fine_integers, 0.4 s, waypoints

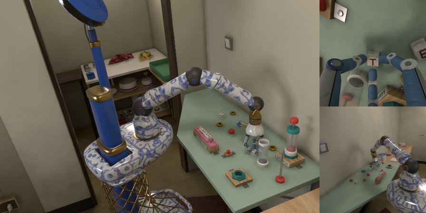R 401 -469 32, -11 -7 -99, 91 -40 -7, 28, tips 0 -22 146, 19 11 146, -19 11 146. Camera -607 -1179 980, 48 74 -47, 79 -60 -13
40112,-46892,3239,-26182,-17175,2023,2773,0,-2190,14608,1940,1104,14579,-1853,1067,14585

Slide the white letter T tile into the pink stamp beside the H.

40123,-46871,2418,-26193,-17184,2019,2387,0,-2241,14662,1943,1211,14656,-1220,674,14681
